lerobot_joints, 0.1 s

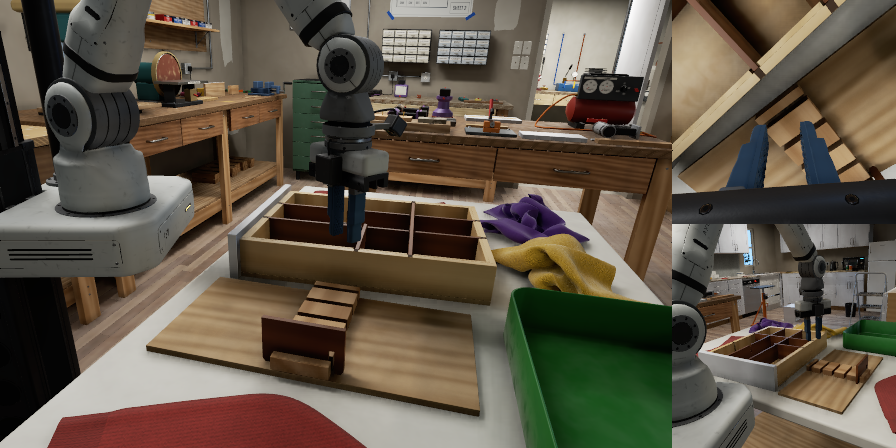R joints 26 24 116 1 40 -65, 475 -195 119, 1 0 -100, 62 -79 0, 26. Torso joints 480. Camera 411 -771 345, 8 93 -35, 100 -8 3
{"j1.pos": 26.5, "j2.pos": 24.2, "j3.pos": 116.2, "j4.pos": 1.2, "j5.pos": 39.5, "j6.pos": -65.5, "grip.pos": 24, "t1.pos": 480.4}

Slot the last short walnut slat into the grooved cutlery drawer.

{"j1.pos": 34.4, "j2.pos": 25.9, "j3.pos": 114.2, "j4.pos": 0.6, "j5.pos": 40.3, "j6.pos": -50.5, "grip.pos": 24, "t1.pos": 480.4}
